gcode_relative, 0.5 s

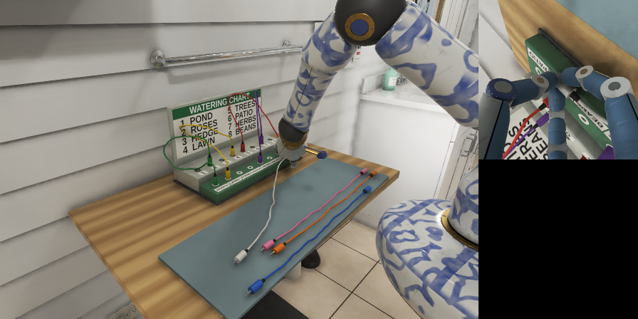R 596 -2 53, 57 -54 -62, 21 83 -52, 8, tips 0 -9 145, 13 5 146, -13 5 146. Base. Camera -53 631 446, 76 -50 -42, -56 -83 -1

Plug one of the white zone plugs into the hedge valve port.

G91 G1 X2.9 Y2.0 Z-2.6 A-3.4 B-0.7 C-2.7 S5.8
M100 (thumb) 0.0 -1.2 0.5
M100 (index) 5.8 2.0 2.2
M100 (middle) -5.4 2.5 2.3
